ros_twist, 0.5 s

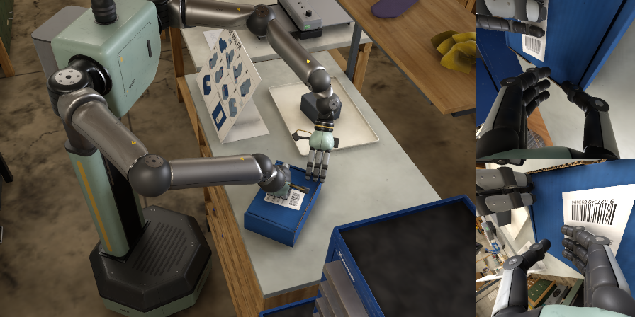R 612 -27 103, 0 66 -75, -2 -75 -66, 18, tips 0 -17 145, 23 18 148, 0 18 147, -23 17 147. L 702 32 102, 7 -63 -77, -8 77 -64, 17, tips 0 19 145, 23 -17 147, 0 -17 147, -23 -16 147. Base. Camera 828 -1003 1225, -25 65 -72, 94 35 -1

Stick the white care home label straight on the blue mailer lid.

right_twist: {linear: {x: 0.059, y: 0.002, z: -0.001}, angular: {x: 0.00, y: 0.00, z: 0.00}}
right_gripper: {position: 0.019}
right_thumb: {thumb_x: 0.000, thumb_y: 0.000, thumb_z: 0.000}
right_index: {index_x: 0.000, index_y: -0.005, index_z: -0.004}
right_middle: {middle_x: 0.000, middle_y: -0.004, middle_z: 0.000}
right_ring: {ring_x: 0.000, ring_y: -0.006, ring_z: -0.001}
left_twist: {linear: {x: 0.000, y: 0.000, z: 0.000}, angular: {x: 0.00, y: 0.00, z: 0.00}}
left_gripper: {position: 0.017}
left_thumb: {thumb_x: 0.000, thumb_y: 0.000, thumb_z: 0.000}
left_index: {index_x: 0.000, index_y: 0.000, index_z: 0.000}
left_middle: {middle_x: 0.000, middle_y: 0.000, middle_z: 0.000}
left_ring: {ring_x: 0.000, ring_y: 0.000, ring_z: 0.000}
cmd_vel: {linear: {x: 0.000, y: 0.000}, angular: {z: 0.000}}
